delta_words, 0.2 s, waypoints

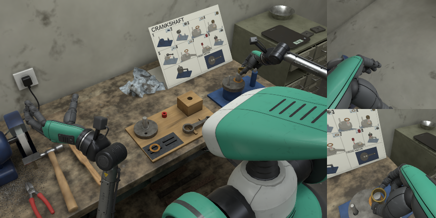R 315 783 1134, -52 84 13, 24 0 97, 18, tips 16 24 124, 15 69 125, 7 45 65, -10 43 58, -21 41 52. L -306 515 625, -36 -17 92, 92 11 38, 96, tips 15 12 123, 21 -106 124, 4 -106 125, -13 -107 122, -28 -104 102. Base. Camera 938, -2 66 75, 100 3 0

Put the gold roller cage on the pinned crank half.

R left 3 down 3 away 4 close 15t501505499i501495499m500500500r500499500l500500500 L right 0 B500500500
